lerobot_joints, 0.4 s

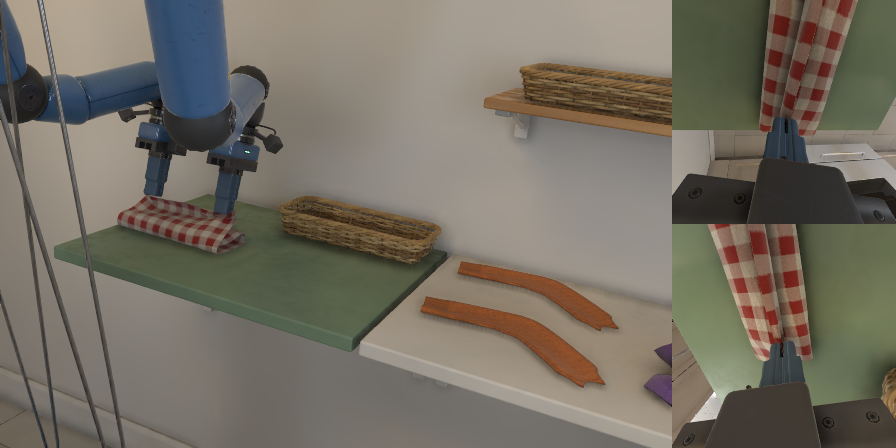R joints -22 22 76 6 -111 -67, 476 -30 847, -25 0 -97, 97 1 -25, 2. L joints -10 16 84 3 -114 -78, 474 134 847, -24 0 -97, -97 -1 24, 2. Torso joints 717. Base. Camera -546 -754 1234, 86 41 -31, 46 -88 10
{"right_j1.pos": -22.5, "right_j2.pos": 21.8, "right_j3.pos": 75.7, "right_j4.pos": 5.6, "right_j5.pos": -111.0, "right_j6.pos": -66.7, "right_grip.pos": 2, "left_j1.pos": -10.3, "left_j2.pos": 16.1, "left_j3.pos": 84.2, "left_j4.pos": 2.9, "left_j5.pos": -114.1, "left_j6.pos": -78.4, "left_grip.pos": 2, "t1.pos": 717.3, "forward.pos": 0.0, "left.pos": 0.0, "turn_left.pos": 0.0}

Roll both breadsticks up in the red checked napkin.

{"right_j1.pos": -19.8, "right_j2.pos": 36.0, "right_j3.pos": 44.1, "right_j4.pos": 9.8, "right_j5.pos": -107.9, "right_j6.pos": -70.1, "right_grip.pos": 6, "left_j1.pos": -8.8, "left_j2.pos": 28.6, "left_j3.pos": 57.0, "left_j4.pos": 5.1, "left_j5.pos": -114.0, "left_j6.pos": -79.9, "left_grip.pos": 6, "t1.pos": 717.3, "forward.pos": 0.1, "left.pos": 0.0, "turn_left.pos": 0.0}
